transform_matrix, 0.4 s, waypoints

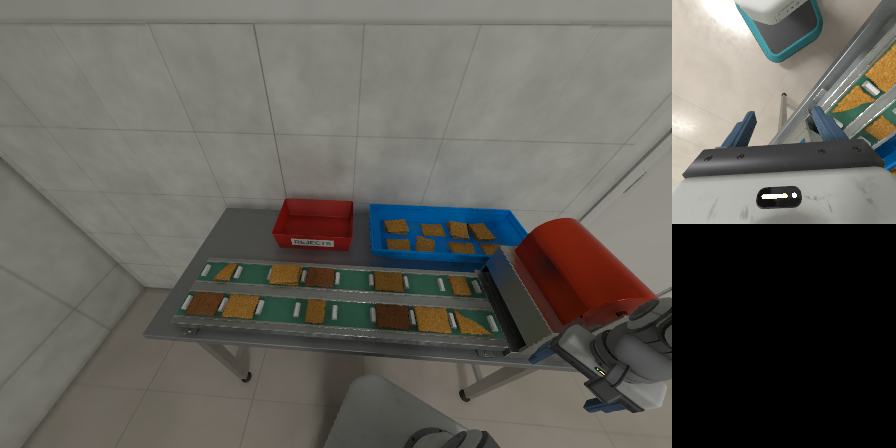R 302 -138 170, -1 -1 -100, 44 90 -1, 82. Base. Head 29 44. Camera -5 191 686, 63 36 -69, 49 -87 0
matrix: -0.899 0.439 -0.010 0.302 0.439 0.898 -0.011 -0.138 0.004 -0.014 -1.000 0.170; gripper: 0.082
base: 0.000 0.000 0.000
head: 0.514 0.761

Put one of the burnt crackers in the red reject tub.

matrix: -0.731 0.682 -0.012 0.314 0.682 0.731 0.000 0.006 0.009 -0.008 -1.000 0.150
